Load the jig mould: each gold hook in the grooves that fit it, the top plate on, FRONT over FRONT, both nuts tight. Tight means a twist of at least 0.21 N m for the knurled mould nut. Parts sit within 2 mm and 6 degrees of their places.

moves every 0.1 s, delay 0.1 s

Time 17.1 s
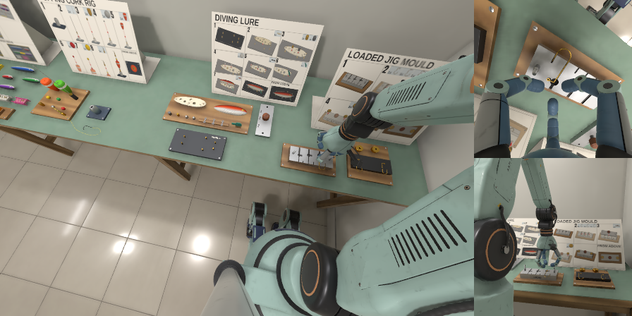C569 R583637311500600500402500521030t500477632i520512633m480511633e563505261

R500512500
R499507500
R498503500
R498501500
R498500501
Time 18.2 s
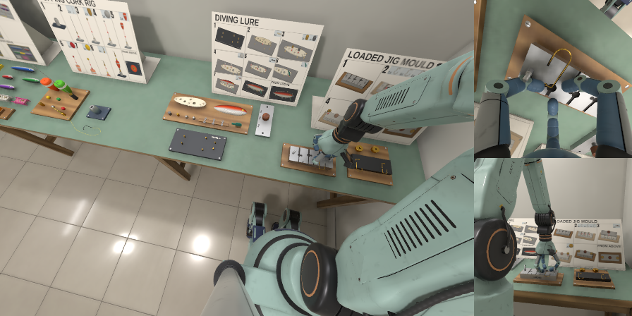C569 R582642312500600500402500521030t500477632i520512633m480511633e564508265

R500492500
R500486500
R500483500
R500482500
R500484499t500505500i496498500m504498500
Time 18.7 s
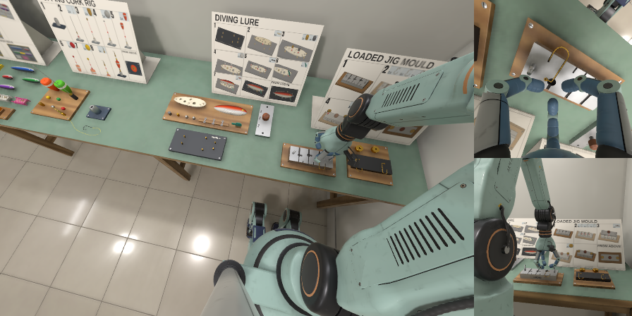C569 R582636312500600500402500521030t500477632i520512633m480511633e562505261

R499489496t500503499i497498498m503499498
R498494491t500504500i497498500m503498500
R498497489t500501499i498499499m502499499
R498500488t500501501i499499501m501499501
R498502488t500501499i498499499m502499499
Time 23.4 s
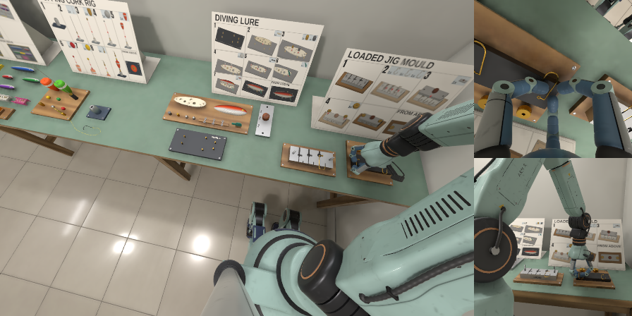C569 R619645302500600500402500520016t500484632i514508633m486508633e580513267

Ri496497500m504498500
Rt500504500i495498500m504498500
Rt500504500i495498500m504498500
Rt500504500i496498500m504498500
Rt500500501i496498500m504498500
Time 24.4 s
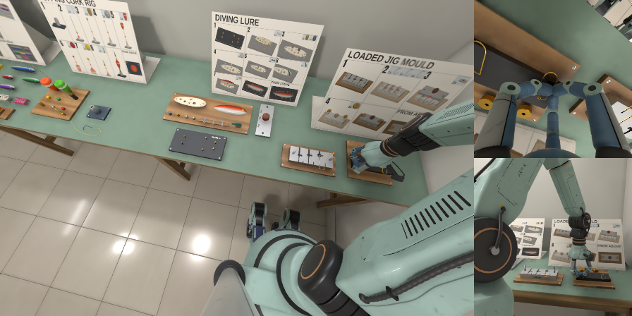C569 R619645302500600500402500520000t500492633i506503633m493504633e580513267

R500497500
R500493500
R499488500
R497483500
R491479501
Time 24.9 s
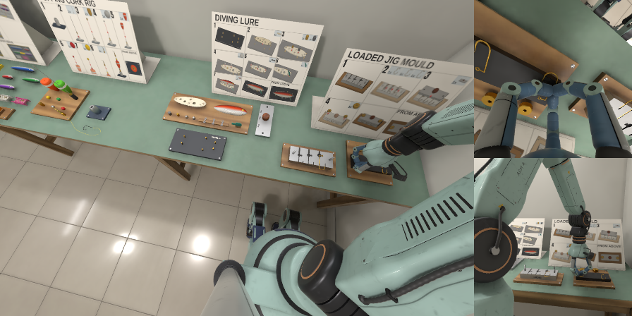C569 R619642302500600500402500520000t500492633i506503633m493504633e579511265

R481477501
R467479502
R456483503
R451489503
R450494503
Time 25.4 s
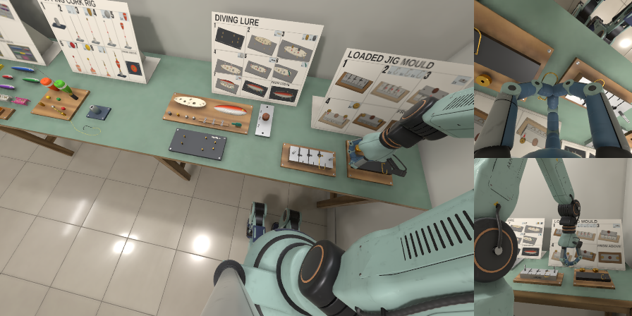C569 R605631303500600500402500520000t500492633i506503633m493504633e567504257

R449497503
R449499504500501501500
R456502503
R464504503
R474506502
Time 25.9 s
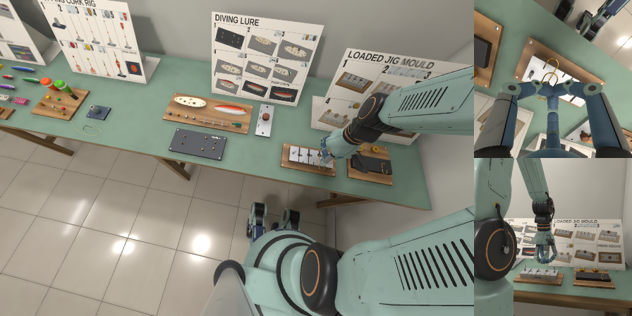C569 R579629305501600500402501520000t500492633i506503633m493504633e559501251

R483508501
R492508500
R497506500
R499503500
hold
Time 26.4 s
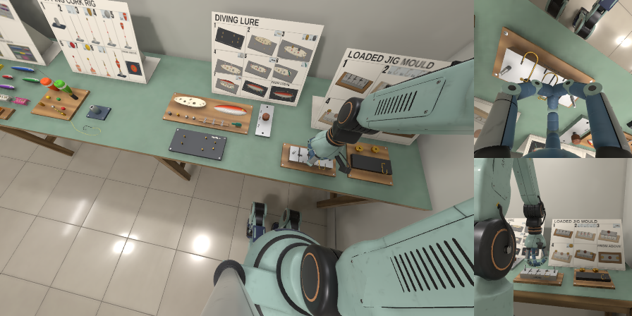C569 R570633305500600500402500521000t500492633i506503633m493504633e558501253

hold
hold
hold
R499508500500503500500
R499516500500505499500
R499518500
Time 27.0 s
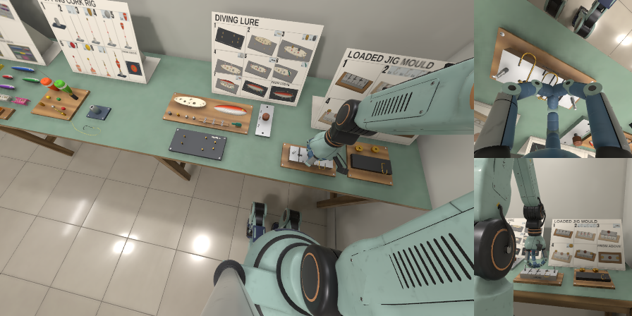C569 R570635305500600500403500523000t500492633i506503633m493504633e558502255

R499514500500501500500
R500509500
R500505500
R500503500
hold
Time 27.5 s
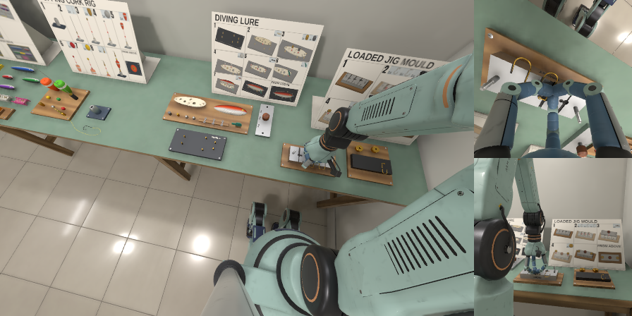C569 R570641305500600500403500525000t500492633i506503633m493504633e559504260

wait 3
R500501500
Rt500500498i499499497m502499497
Rt500494500i505503499m496503499
Rt500490501i509506500m492505500
Rt500489502i509506501m492505501
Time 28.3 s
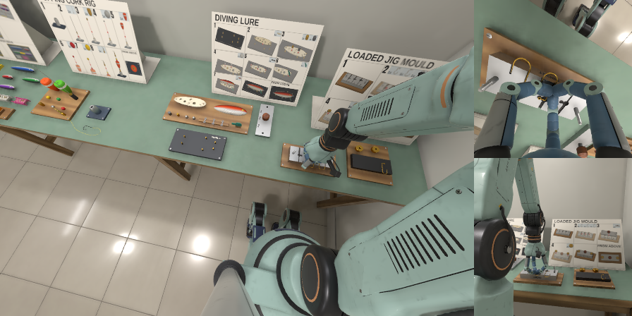C569 R570641305500600500403500525001t500491631i507503632m492504632e559505261

Rt500494500
hold
hold
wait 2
R500496500t500502500i498499499m502499499
R500490500t500504498i495497497m505497497
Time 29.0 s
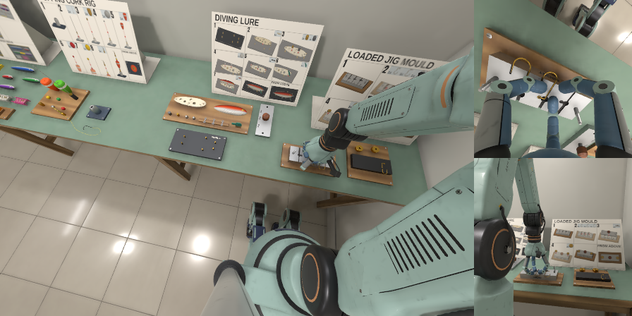C569 R570641305500600500403500525021t500481632i516509633m484509633e559505261

R500482500t500501500i498499499m502499499
R502477500t500502499i496498498m504498498
R513476500t500500501i502501501m498501501
R527478499t500500501m498501502
R540485498
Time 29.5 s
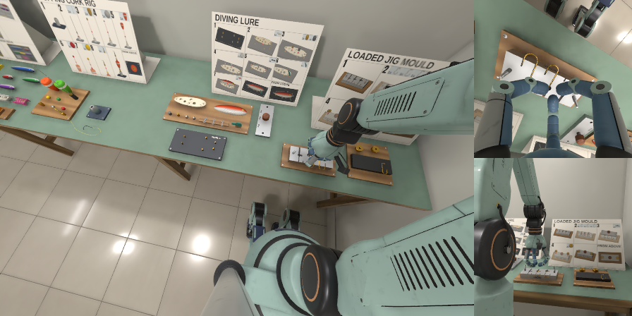C569 R572632305500600500403500525013t500484632i512507631m488507631e558501253

R548493498500501500500
R552499497i500500501
R553500497
R553500497499501499500
R553501498500502499500
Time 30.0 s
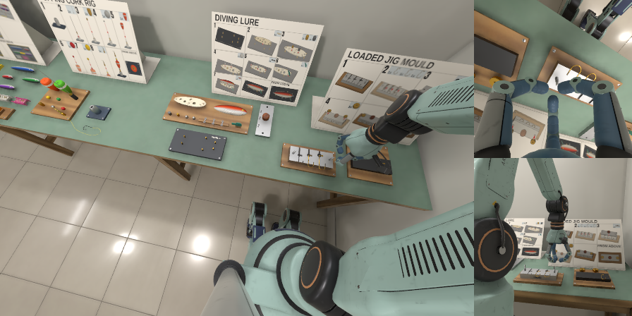C569 R598627304499600500403499526017t500484633i514508633m486508633e564502254

R552502498
R553502497500501499500
R553504497
R552507498500501499500
R544511498
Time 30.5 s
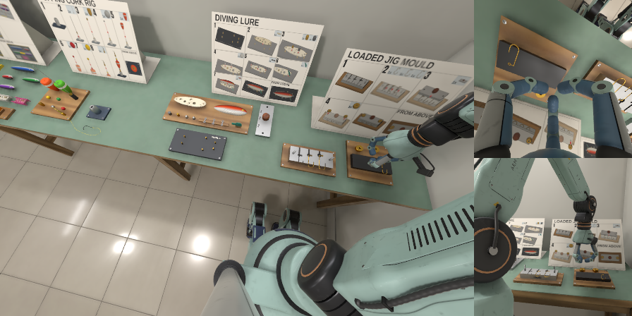C569 R627628302499600500404499528017t500484633i514508633m486508633e577508260

R536514498500501499500
R525516499
R516516500500501499500
R508514500
R504510500
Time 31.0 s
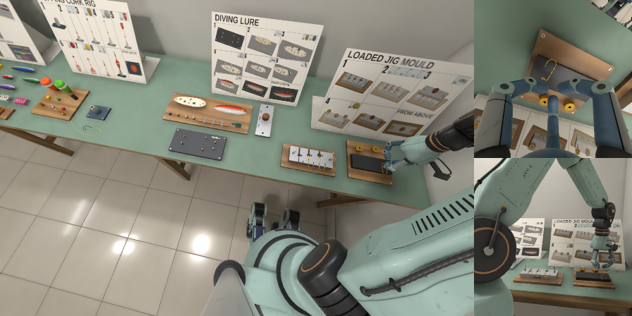C569 R644636302500600500405500530017t500484633i514508633m486508633e590517265

R501507500
R500504500
R500502500500501500500
R500501500
hold
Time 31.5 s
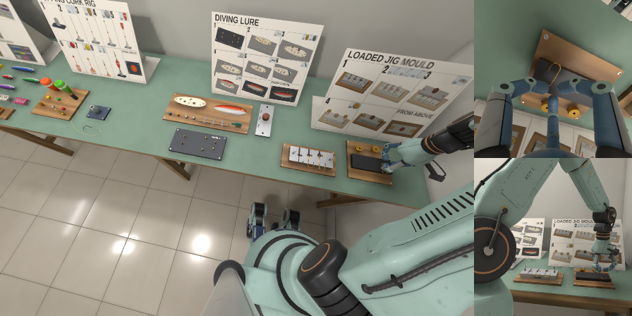C569 R645639302500600500405500531017t500484633i514508633m486508633e591518266

hold
hold
R500507499500498500500
R499513499500496500500
R499512500
R500508500
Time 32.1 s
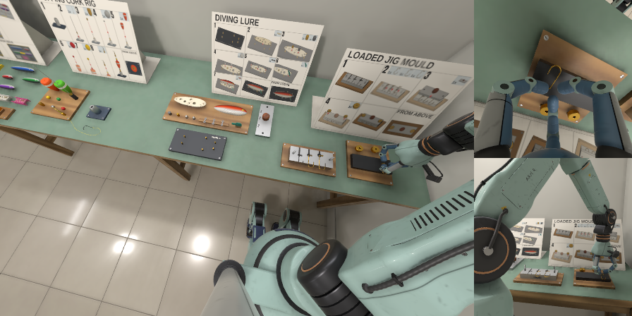C569 R645642301500600500404500528017t500484633i514508633m486508633e592519267

R500505500
R500504500
hold
R500501500
Rt500505500i496497500m504497500
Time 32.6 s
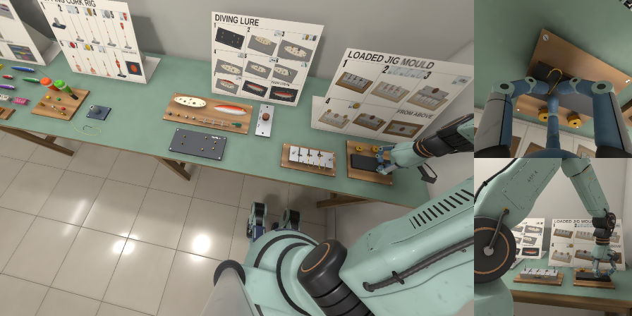C569 R645645302500600500404500528017t500484633i514508633m486508633e593520268

hold
Rt500505500i495497500m504497500
Rt500504500i495498500m505498500
Rt500504500i495498500m505498500
Rt500504500i496498500m504498500
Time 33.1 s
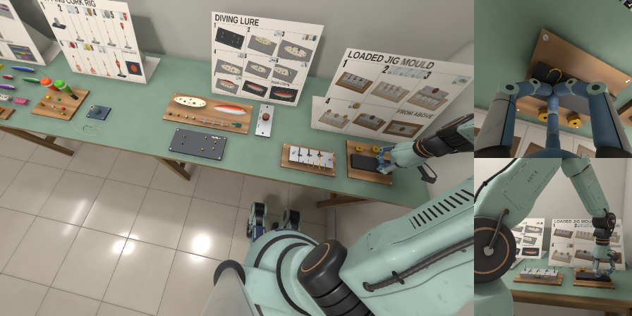C569 R645645301500600500404500528003t500490632i508505633m491505633e593520268

Rt500505500i496497500m504498500
Rt500501499i498499498m502499498
Rt500503497i495497496m505497496
hold
Rm506497496
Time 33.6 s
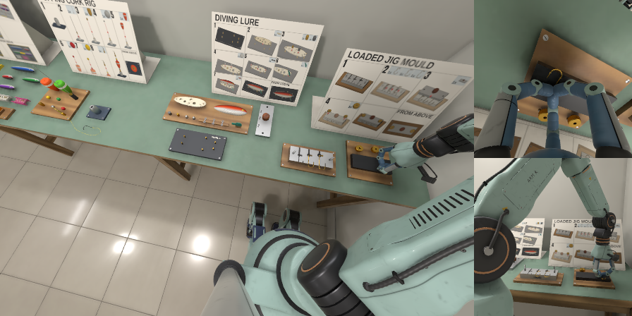C569 R645645301500600500404500528000t500492633i507504633m493504633e593520268

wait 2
R500497500
R500493500
R499487500
R497483500
R490479501
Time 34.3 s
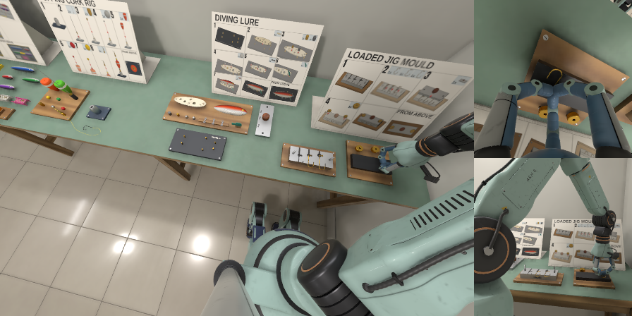C569 R644642301500600500404500527000t500492633i507504633m493504633e592519267

R481477502
R467479503500499500500
R456483504
R450489505499499500500
R448494505
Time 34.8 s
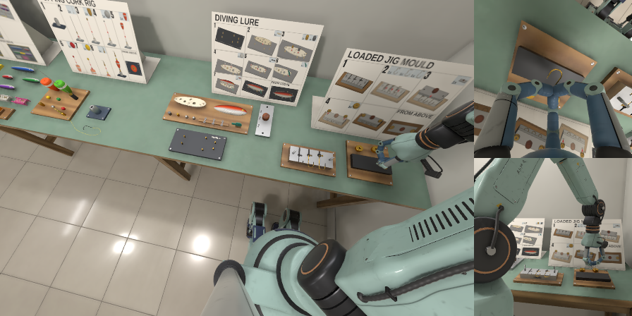C569 R631631303500600500404500527000t500492633i507504633m493504633e580510262

R448497505500499501500
R449499504500498501500
R448500504
R448500505500499501500
R448500505500499501500
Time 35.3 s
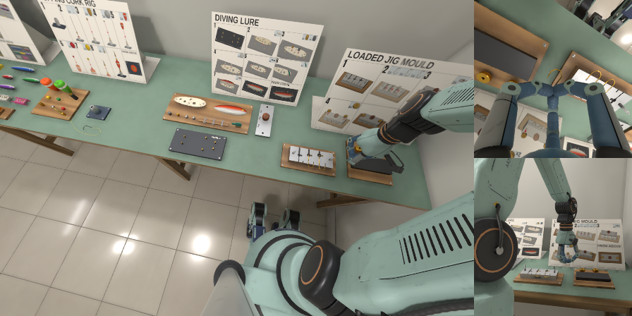C569 R602629305501600500403501525000t500492633i507504633m493504633e566504257

R448500505500499501500
R448500505500499501500
R450500505500499501500
R456502504500499501500
R464503504500499501500
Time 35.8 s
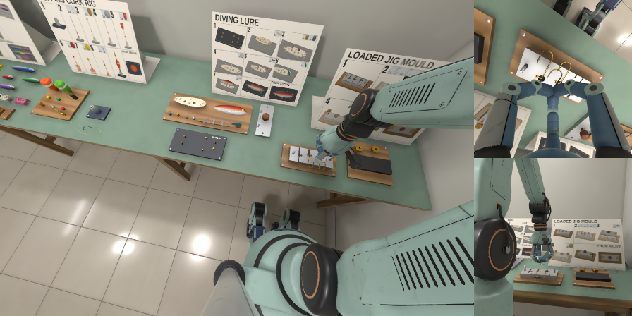C569 R572629308501600500403501523000t500492633i507504633m493504633e557501252

R475506503500499501500
R483508502500499501500
R491507501500499501500
R496506500
R499504500
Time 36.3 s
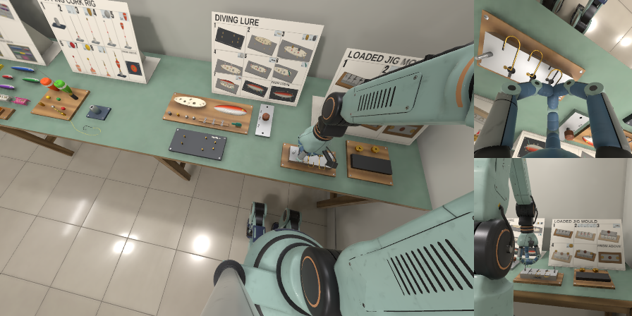C569 R562632309501600500402501521000t500492633i507504633m493504633e556502255

hold
hold
hold
hold
R499508501500498500500
R499516501500497500500
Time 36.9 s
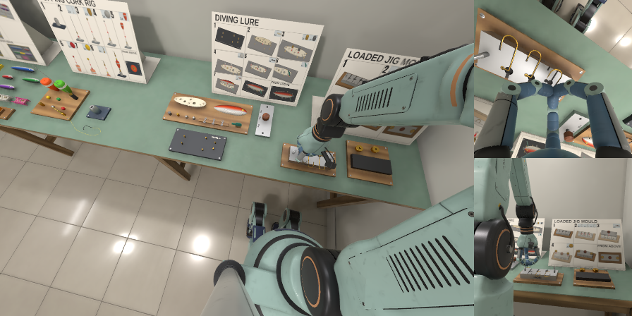C569 R561633309500600500402500521000t500492633i507504633m493504633e556502255

R500517501
R500514500501499500500
R500510500
R500506500
hold
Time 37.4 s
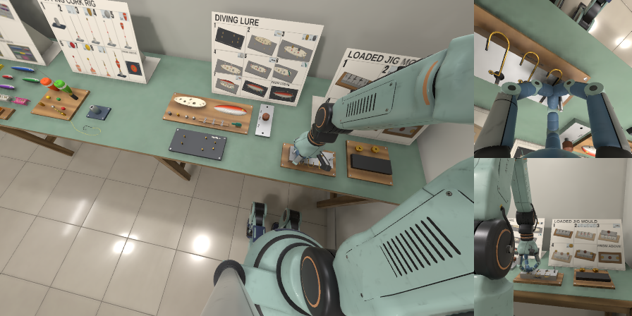C569 R561640310500600500402500518000t500492633i507504633m493504633e557505262

hold
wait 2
R500501500
Rt500501498i498498497m503499497
Rt500496500i503502499m497502499
Rt500492500i507504500m494504500
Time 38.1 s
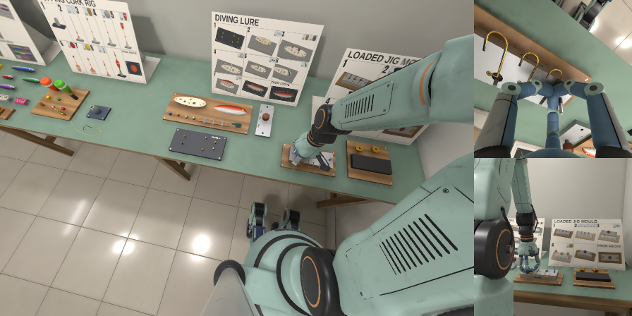C569 R561641309500600500402500518000t500492632i507504633m493504633e557505263

Rt500492501m493504501
Rm495503501
hold
hold
Rt500495500i505503500m495503500
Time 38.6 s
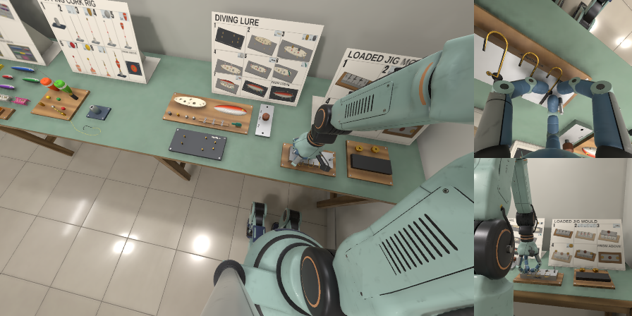C569 R561641309500600500402500518016t500484633i513508633m486508633e557505263

R500496500t500484501i514508500m486508500
R500490500
R500483500
R500477500
R500476500499500500500
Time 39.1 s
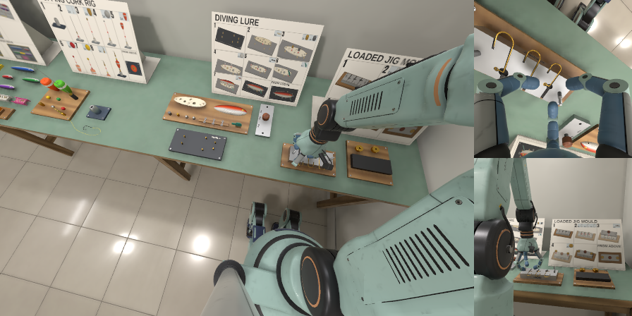C569 R561634309500600501402500518047t500468634i527516633m473516633e556502256

R500478500t500500499
R500485500
R500492500
R500497500
hold
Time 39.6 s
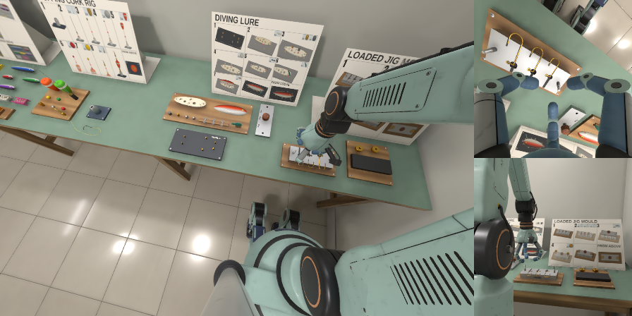C569 R561627309500600500402500518048t500468633i527516633m472516633e555500251

hold
Rt500498502i502501502m498501502
Rt500488509i511506509m489506509
Rt500471515i527515515m473515515
Rt500460512i535520512m465520512
Rt500463504i531518504m469518504
Ri520512499m481511499
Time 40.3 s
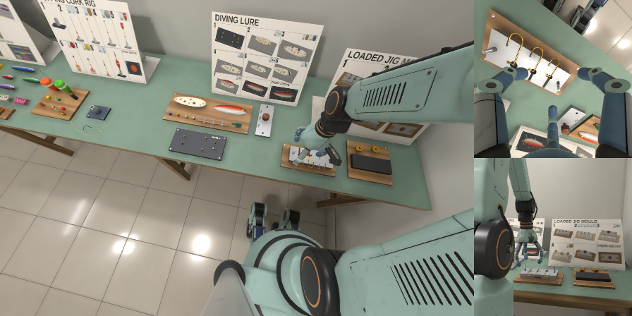C569 R561627309500600500402500518117t500433649i557533648m442533648e555500251

hold
hold
hold
R497498506500506500500t500513500i489494500m511494500
R493497512500514500500t500514500
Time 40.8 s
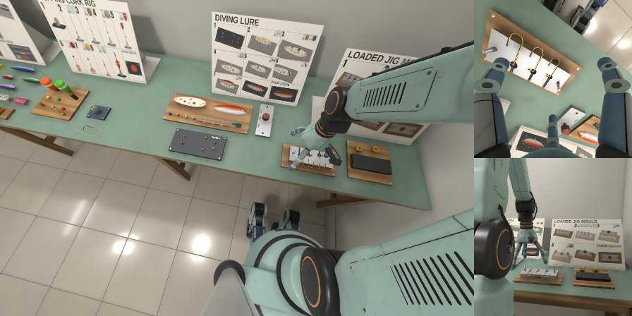C569 R561627309500600500402500518142t500418647i572541647m429541647e555500251

R489498519500521500500i491495500m510495500
R485500525500527500500t500506499i492495499m509495499
R482501530500532500500t500504500i491494500m509495500
R481501533500536500500t500505500i491494500m510494500
R480500535501538500500t500506500i490494500m510494500
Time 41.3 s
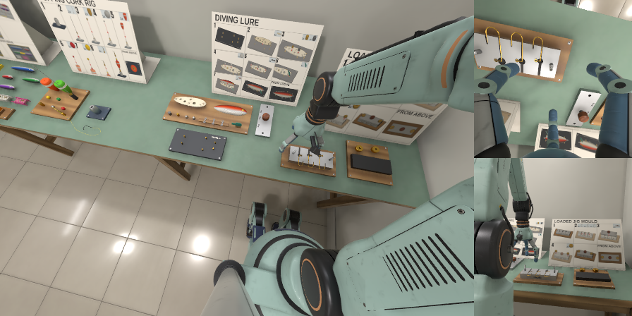C569 R554626320500600499418500557113t500434646i556532647m445532647e554503258

R480500535501537500500t500507500i490495500m510494500
R480500535501537500500t500508500i490495500m510494500
R480500535500537500500t500508500i490494500m510494500
R480500535500537500500t500508500i490494500m510494500
R480501534501537500500t500508500i490494500m510494500
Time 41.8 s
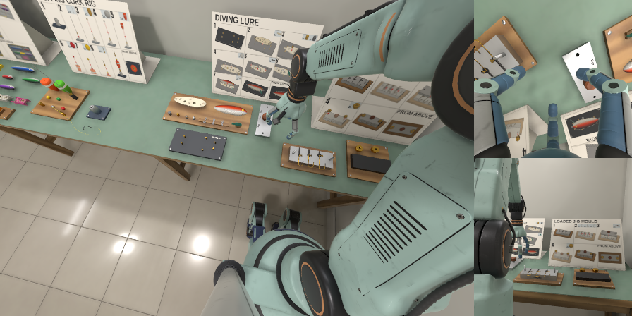C569 R543626340500600499475501597084t500445647i542524647m460523647e551510272

R482502530501537500500t500508500i489494500m510494500
R485502525501537500500t500512500i494497500m505497500
R489504519501534500500t500512500i495497500m505498500
R492506514501530500500t500512500i497498500
R495507509501524500500t500503499i494496498m506497498
